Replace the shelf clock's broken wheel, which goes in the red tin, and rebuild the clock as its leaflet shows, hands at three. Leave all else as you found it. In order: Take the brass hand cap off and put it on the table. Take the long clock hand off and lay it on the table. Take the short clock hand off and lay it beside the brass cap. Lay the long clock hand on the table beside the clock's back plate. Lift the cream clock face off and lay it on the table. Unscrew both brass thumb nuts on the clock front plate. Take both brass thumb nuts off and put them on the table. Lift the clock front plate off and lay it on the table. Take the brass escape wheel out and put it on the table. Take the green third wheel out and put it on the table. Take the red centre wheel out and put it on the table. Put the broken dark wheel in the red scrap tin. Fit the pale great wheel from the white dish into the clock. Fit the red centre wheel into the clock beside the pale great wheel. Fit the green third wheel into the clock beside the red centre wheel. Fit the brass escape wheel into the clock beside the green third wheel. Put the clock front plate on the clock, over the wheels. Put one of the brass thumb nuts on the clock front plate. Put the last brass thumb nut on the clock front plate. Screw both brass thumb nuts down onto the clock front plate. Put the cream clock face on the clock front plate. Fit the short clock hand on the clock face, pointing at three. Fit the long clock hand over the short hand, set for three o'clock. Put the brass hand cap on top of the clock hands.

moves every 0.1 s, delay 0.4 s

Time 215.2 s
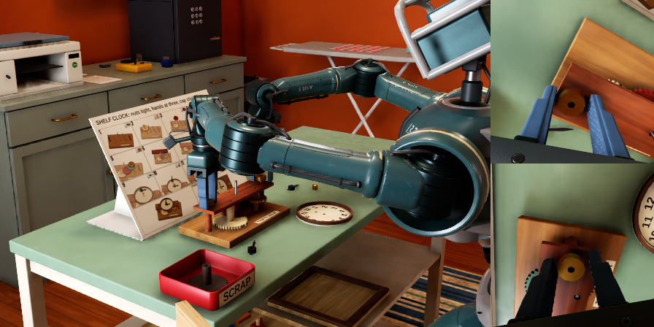C517 R510628629500600500600500508033e579570659 L479628586500600500508500600033e500574514

R500501500500447500500 L500500500500446500500e502493499
R500500500500451500500 L500500500501446500500
R500500500500470500500 L500500500500446501500
R500500500500490500500 L500500500500450500500
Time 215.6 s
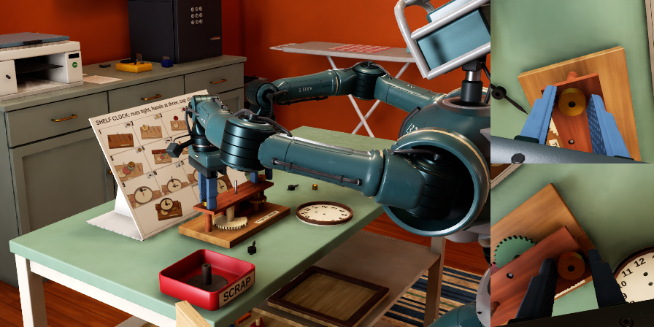C517 R510628629500600500571500571033e578573659 L479628586500600500440500580033e501572514

L500500500500469500500
L500500500500489500500
hold
R500500500500500500467 L500500500500500500467
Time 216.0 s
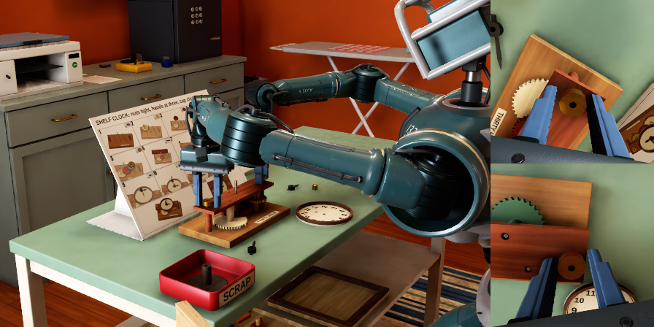C517 R510628629500600500531500595033e578574659 L479628586500600500400500508033e501570514

hold
hold
hold
R500500500500504500500 L500500500500504500500
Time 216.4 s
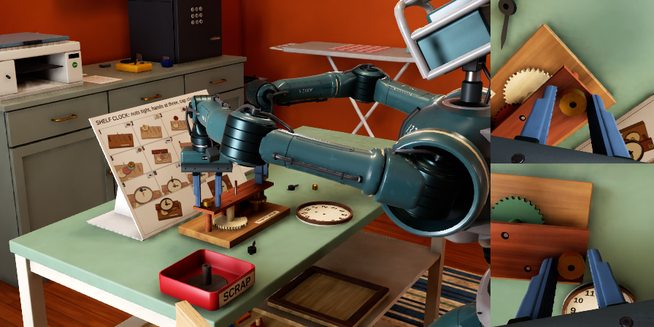C517 R510628629500600500531500595032e578574659 L479628586500600500400500503032e501570514

R500500500500523500500e500495499 L500500500500523500500e500499500
R500500500500543500500 L500500500500544500500
R500500500500552500500 L500500500500553500500
R500500501500554500500 L500500500500554500500e499504499
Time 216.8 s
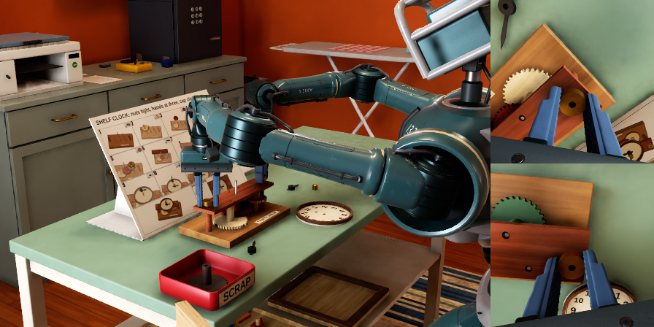C517 R510628629500600500538500593024e578574659 L479628586500600500401500510025e501570514

R500500501500554500500 L500500500500554500500
R501501501500554500500 L500500500500554500500
R501501501500554500500e501493499 L500500500500554500500e500502499
R501501501500554500500 L500500500500554500500
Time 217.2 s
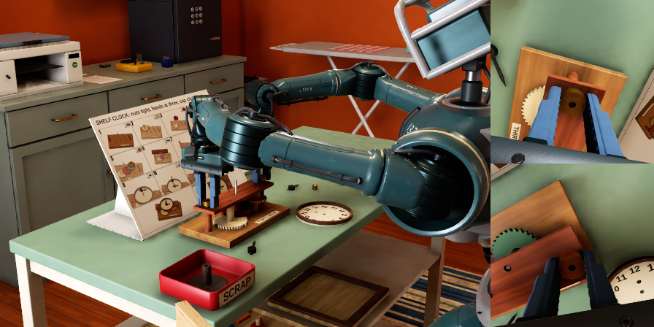C517 R510628629500600500587500548024e578572659 L479628586500600500430500571025e501572514

R501501501500554500500 L500500500500554500500
R501501501500554500500 L500500500500554500500
R502501501500554499500 L500500500500554500500e499503501
R502501501500554499500 L500500500500555500500
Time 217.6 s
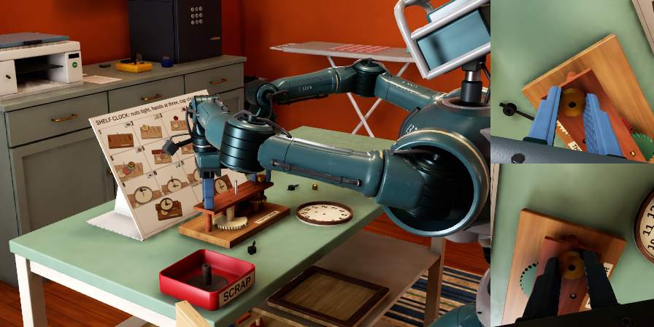C517 R510628629500600500595500469024e579569658 L479628586500600500504500600025e501573514

R502501501500554499500e501491498 L500500500500555500500e500501501
R502501501500554499500 L500500500499554500500
R502501500500554499500 L500500500500554500500
R502501500500554499500 L501500500500554500500e500501500
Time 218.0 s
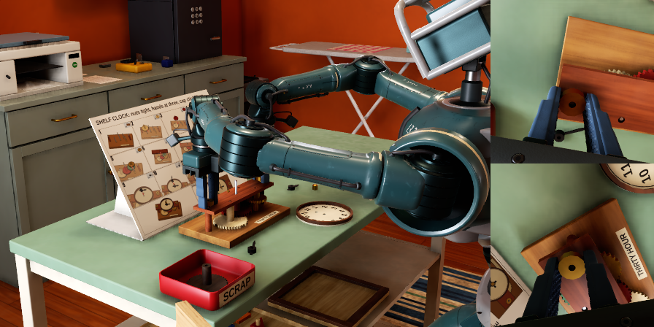C517 R510628629500600500533500405024e579567658 L479628586500600500583500556025e500575513

R502501500500554500500 L501500500500554500500
R502501500500554500500 L501500500500554500500
R502501500500554499500e500490496 L501500500500555500500
R502501500500554499500 L501500500500555500500
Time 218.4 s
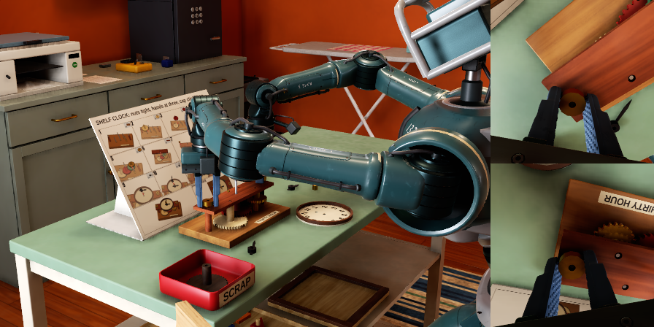C517 R510628629500600500462500407024e579564656 L479628586500600500599500487025e500576513

R502501500500554500500 L501500500500554500500e500500500
R502501500500554500500 L501500500500554500500
R501501499500554499500 L501500500500554500500
R501501500500554500500 L501500500500555500500
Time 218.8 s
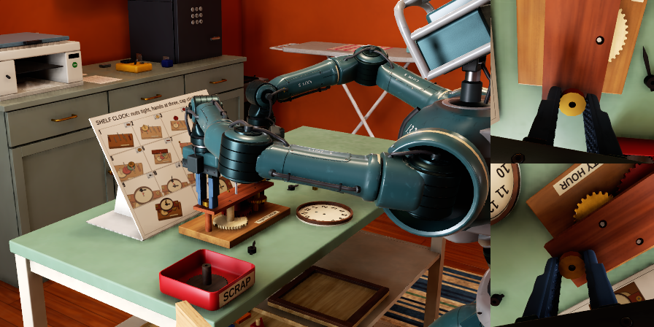C517 R510628629500600500406500465024e579560655 L479628586500600500558500418025e500578513

R501501500500554500500 L501500500500555500500e500499500
R501501500500550500500 L501500501500554500500
R501501500500531500500e500492495 L501500500500554500500
R501501500500511499500 L501500500500551500500
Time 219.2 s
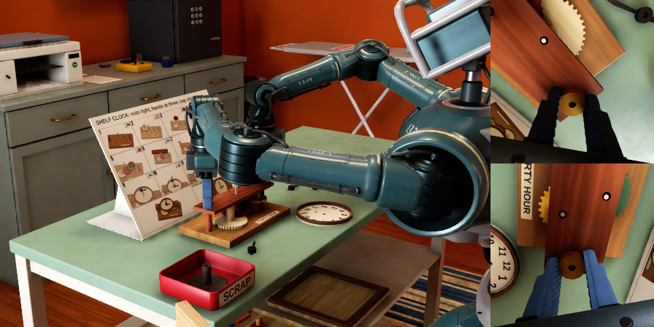C517 R510628629500600500416500554024e579557653 L479628586500600500469500405025e500579513

L500500500500532500500
R500501500500500500500
hold
hold
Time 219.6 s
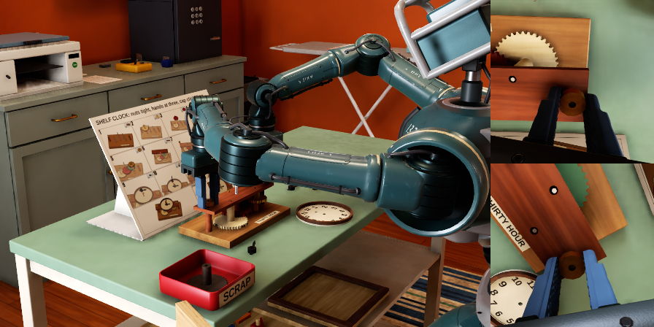C517 R510628629500600500442500581024e579554651 L479628586500600500415500447025e500579514

R501501500500500500510 L500500500500500500510
R501501500500500500509 L500500500500500500508
hold
hold
R499500500500487500500 L500500500500488500500
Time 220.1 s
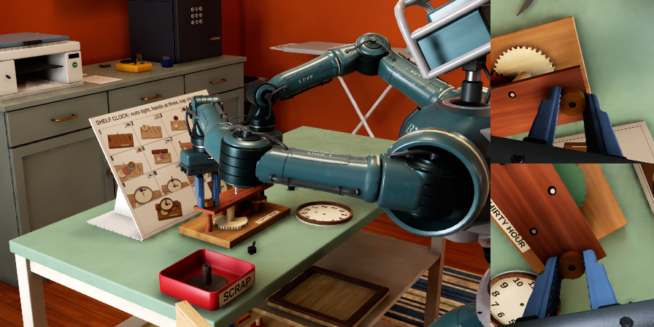C517 R510628629500600500442500582024e579554651 L479628586500600500410500456025e500579514

R499500500500465500500 L500500500500466500500
R500500500500451500500 L500500500500451500500e500497501
R500500500500447500500 L500500500500446500500
R500499500499446500500 L500500500500446500500e500496501
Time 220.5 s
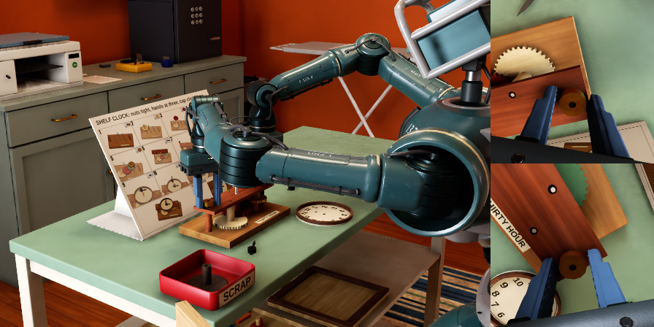C517 R510628629500600500440500580033e579554651 L479628586500600500411500453033e500579514

R500500500500446500500 L500500500500446500500
R500500500500446500500 L500499500500446500500
R500500499500446500500 L500500500500446500500e501496500
R499500500500446500500 L500500500500446500500
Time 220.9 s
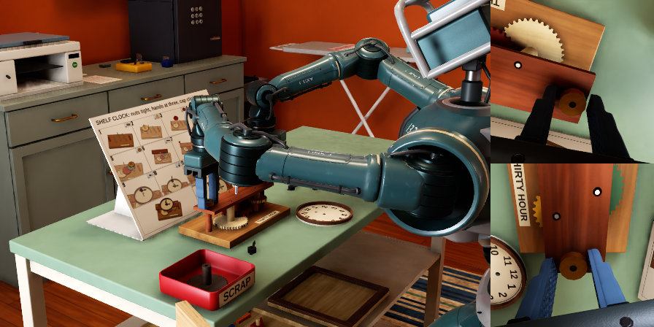C517 R510628629500600500400500510033e579559654 L479628586500600500474500403033e500578513

R500500500500446500500e499506502 L500500500500446500500
R500500500500446500500 L500500500500446500500
R500500500500446500500 L500500500500446500500
R500500500499446500500 L500500500500446500500e500497502
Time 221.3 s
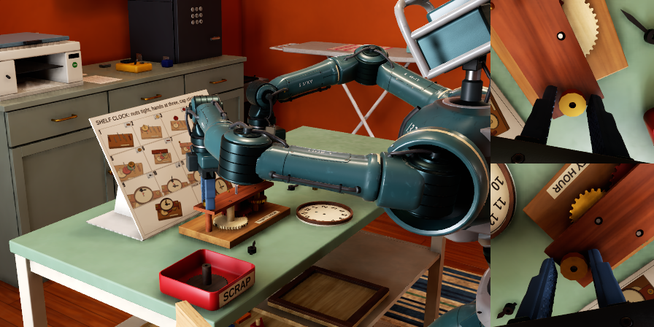C517 R510628629500600500419500442033e579563656 L479628586500600500545500411033e500577513

R500500500499446500500 L500500500500446500500
R500501500500446500500 L500500500500446500500
R500500500500446501500 L500500500500446500500e501496500
R500500500500446501500e501504502 L500500500500446500500
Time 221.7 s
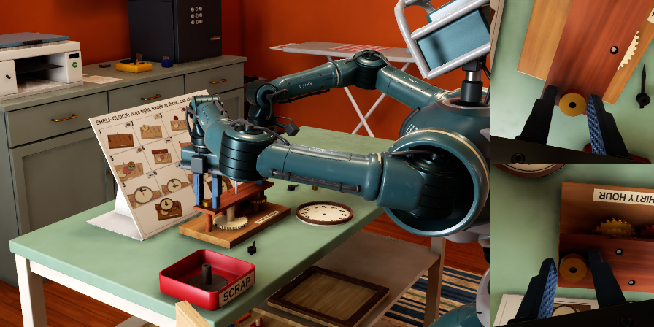C517 R510628629500600500488500401033e579566657 L479628586500600500596500472033e500576513

R500500500500446500500 L500500500500446500500
R499500500500447500500 L500500500500446500500
R500500500500446500500 L500500500500446500500e501496500
R501500500500446500500 L500500500500446500500
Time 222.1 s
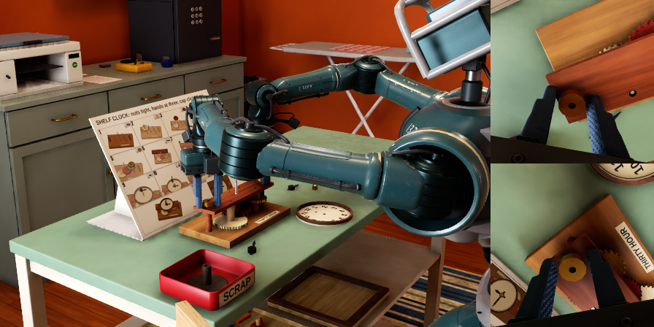C517 R510628629500600500565500424033e579569658 L479628586500600500586500552033e500575514

R500500499500446500500 L500500500500446500500
R499500500500446500500e499502500 L500500500500447500500e501496500
R500500500500446500500 L500500500500447500500
R500500500500446500500 L500500500500446500500
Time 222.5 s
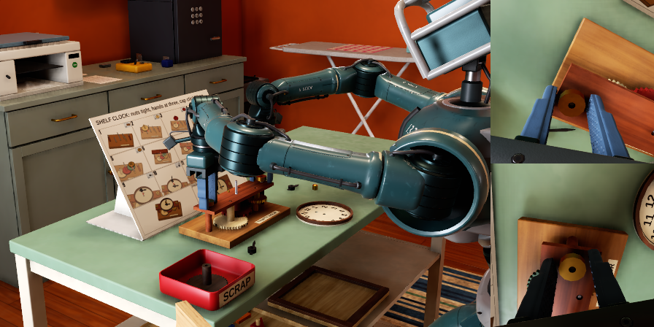C517 R510628629500600500600500495033e579571659 L479628586500600500521500598033e501574514

R500500500500446500500 L500500500501446500500e501493499
R500500500500446500500 L500500500500446500500
R500500499500446500500 L500499500500446500500
R500501500500459500500 L500500500500458500500
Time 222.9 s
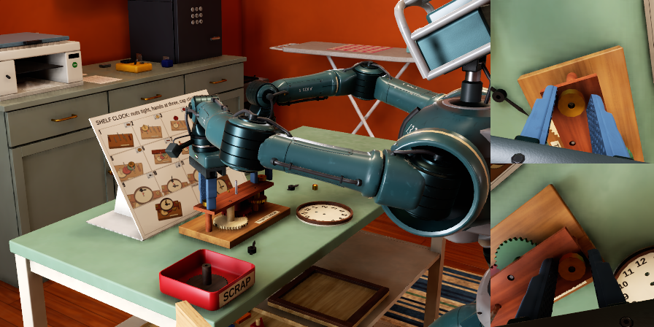C517 R510628629500600500571500570033e579573659 L479628586500600500443500582033e501573514

R500500500500480500500 L500500500500480501500
hold
L500500500500500500500
R500500500500501500467 L500500500500500500467
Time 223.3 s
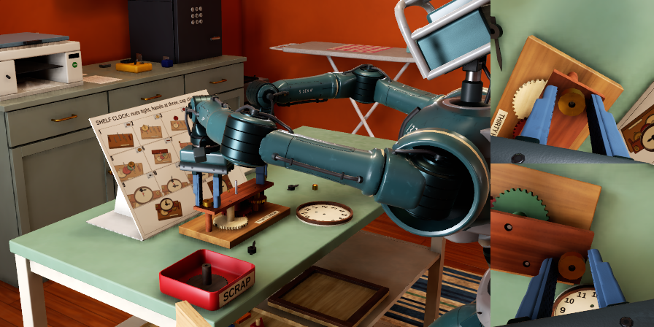C517 R510628629500600500500500600033e578575660 L479628586501600500401500516033e501570514

hold
hold
hold
hold
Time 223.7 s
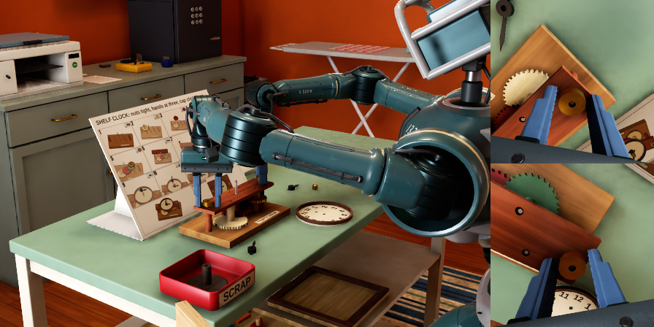C517 R510628629500600500490500600033e578575660 L479628586500600500400500506032e501570514

hold
R500500500500512500500 L500500500500513500500
R500500500500534500500e500494499 L500500500500534500500e500501500
R500500500500549500500 L500500500500549500500
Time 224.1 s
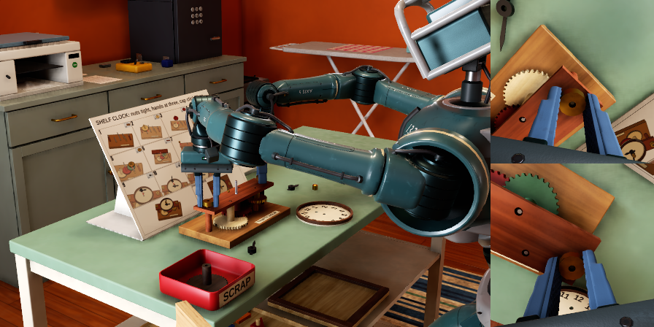C517 R510628629500600500490500600023e578575660 L479628586500600500400500506024e501570514

R500500500500553500500 L500500500500553500500
R500500500500554500500 L500500500500554500500e499503499
R500500500500554500500 L500500500500554500500
R500500500500554500500 L500500500500554500500
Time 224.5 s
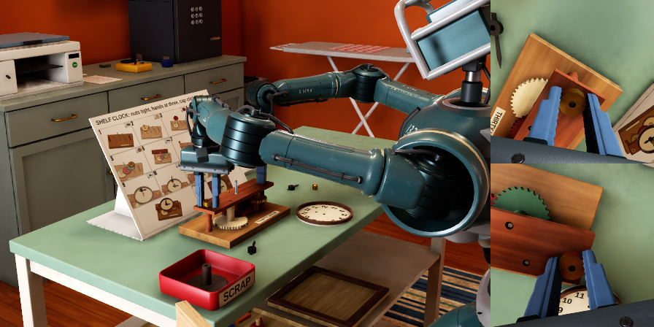C517 R510628629500600500543500590023e579573659 L479628586500600500418500557024e501571514

R500500501500554499500 L499500500500554500500
R500500501500554499500e500493498 L499500500499554500500e500502501
R501500501500554500500 L499500500499554500500
R501500501500554500500 L500500500500554500500
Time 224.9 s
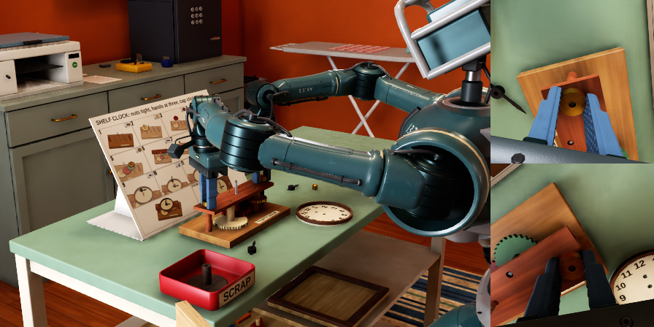C517 R510628629500600500595500530023e579572659 L480628586500600500486499599024e500573513

R501500501500554499500 L500500500500554500500e500502500
R501500501500554499500 L500500500500554500500
R501500501500554499500e501492498 L501500500500554500500
R501500501500554499500 L501500500500554500500
